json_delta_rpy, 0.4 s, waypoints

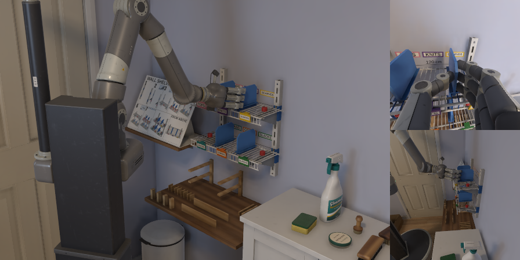R 601 -357 563, 73 -65 -20, -66 -75 2, 0, tips 0 -13 176, 30 10 178, 0 11 178, -30 11 178. Base. Camera -1366 -697 1131, 91 25 -34, 26 -97 0

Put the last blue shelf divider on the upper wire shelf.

{"arm": {"position": {"x": 0.1, "y": 0.0, "z": -6.1}, "rotation": {"roll": 0.0, "pitch": -0.1, "yaw": 0.0}, "thumb": {"thumb_x": 0.0, "thumb_y": 27.5, "thumb_z": -15.1}, "index": {"index_x": 0.0, "index_y": -13.9, "index_z": -6.0}, "middle": {"middle_x": 0.0, "middle_y": -15.0, "middle_z": -7.0}, "ring": {"ring_x": 0.0, "ring_y": -14.0, "ring_z": -5.0}}}
